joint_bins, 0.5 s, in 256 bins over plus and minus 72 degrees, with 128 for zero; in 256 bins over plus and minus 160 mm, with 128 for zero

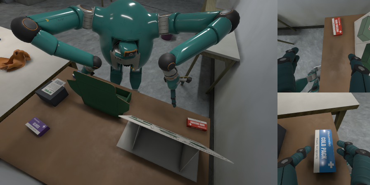R joints 114 53 -126 140 93 -80 -50, 206 -294 48, -30 -58 -75, -89 46 1, 69, tips 0 -43 145, 12 42 146, -12 43 146. L joints 130 70 -112 117 -83 94 44, 422 306 184, -5 49 -87, 92 -32 -24, 126, tips 0 75 145, 12 -74 147, -12 -74 147. Torso joints 437. Base. Camera 848 49 702, -62 7 -78, -1 100 9

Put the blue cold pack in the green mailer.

121 127 125 125 120 130 130 78 128 138 128 128 125 128 128 127 128 128 128 128 128 128 128 128 255 128 128 128 128 128 128 128 128 128 128 128 128 128
